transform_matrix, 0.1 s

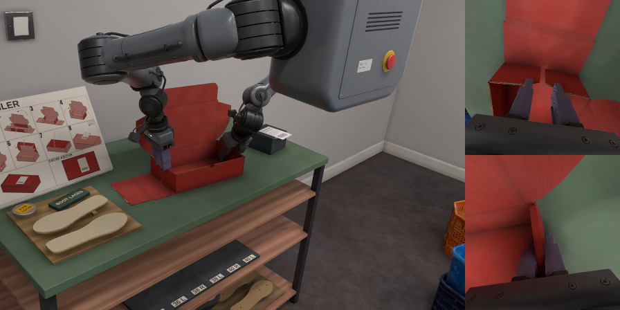R 473 -136 30, 55 -5 -84, -9 -100 0, 14. L 470 131 74, 0 -18 -98, 100 -7 1, 31. Base. Camera -555 872 707, 63 -65 -42, -68 -73 9
right matrix: 0.834 -0.086 0.545 0.473 -0.072 -0.996 -0.047 -0.136 0.547 0.000 -0.837 0.030; gripper: 0.014
left matrix: 0.072 0.997 -0.004 0.470 0.981 -0.071 -0.179 0.131 -0.179 0.009 -0.984 0.074; gripper: 0.031
base: 0.000 0.000 0.000

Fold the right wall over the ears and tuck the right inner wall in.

right matrix: 0.820 -0.077 0.567 0.473 -0.065 -0.997 -0.041 -0.137 0.569 -0.003 -0.823 0.013; gripper: 0.011
left matrix: 0.071 0.997 -0.014 0.466 0.982 -0.072 -0.177 0.130 -0.177 -0.001 -0.984 0.064; gripper: 0.033
